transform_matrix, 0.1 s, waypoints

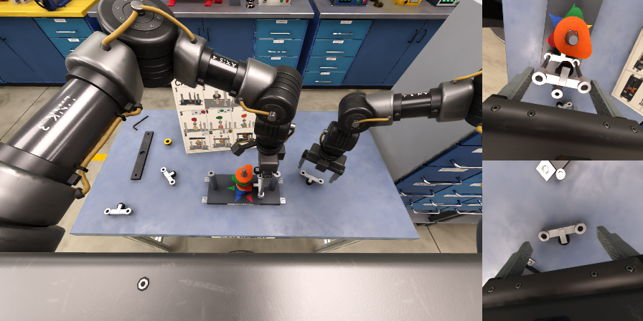R 461 -280 910, 0 0 -100, -51 -86 0, 110. L 414 -71 1012, 0 0 -100, 100 -1 0, 93. Base. Head 0 57. Camera 120 0 1522, 54 0 -84, 0 -100 0
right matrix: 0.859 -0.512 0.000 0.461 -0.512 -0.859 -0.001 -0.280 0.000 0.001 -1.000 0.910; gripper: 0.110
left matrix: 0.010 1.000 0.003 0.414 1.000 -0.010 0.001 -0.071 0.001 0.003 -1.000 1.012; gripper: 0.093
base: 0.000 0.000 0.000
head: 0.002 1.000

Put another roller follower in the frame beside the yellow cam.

right matrix: 0.857 -0.515 0.001 0.461 -0.515 -0.857 -0.001 -0.280 0.002 0.000 -1.000 0.910
left matrix: 0.013 1.000 -0.005 0.414 1.000 -0.013 0.000 -0.070 0.000 -0.005 -1.000 0.987; gripper: 0.081
base: -0.001 0.000 -0.001
